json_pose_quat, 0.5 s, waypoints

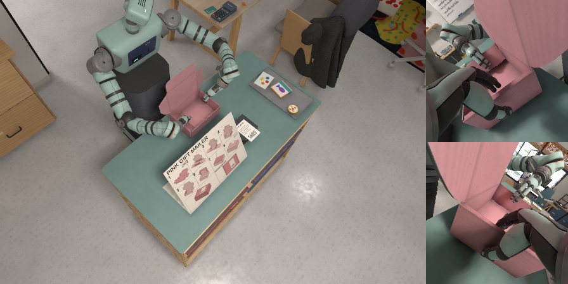R 544 -98 858, -25 13 -96, -3 99 14, 47, tips 13 13 105, 17 70 105, 3 75 105. L 537 109 887, -21 -8 -98, -5 100 -8, 42, tips 13 -12 104, 18 -67 105, 4 -67 105. Base. Camera 1184 -609 2239, -29 36 -89, 71 70 5
{"right": {"position": [0.544, -0.098, 0.858], "rotation": [0.124, 0.023, -0.990, -0.067], "gripper": 0.047, "thumb": [0.013, 0.013, 0.105], "index": [0.017, 0.070, 0.105], "middle": [0.003, 0.075, 0.105]}, "left": {"position": [0.537, 0.109, 0.887], "rotation": [0.104, 0.020, -0.994, 0.040], "gripper": 0.042, "thumb": [0.013, -0.012, 0.104], "index": [0.018, -0.067, 0.105], "middle": [0.004, -0.067, 0.105]}, "base": [0.000, 0.000, 0.000]}

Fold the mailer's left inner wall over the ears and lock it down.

{"right": {"position": [0.542, -0.103, 0.847], "rotation": [0.123, 0.023, -0.990, -0.067], "gripper": 0.040, "thumb": [0.013, 0.020, 0.105], "middle": [0.003, 0.075, 0.106]}, "left": {"position": [0.551, 0.154, 0.952], "rotation": [0.063, 0.108, -0.991, 0.046], "gripper": 0.044, "thumb": [0.012, -0.011, 0.104], "middle": [0.004, -0.068, 0.105]}}
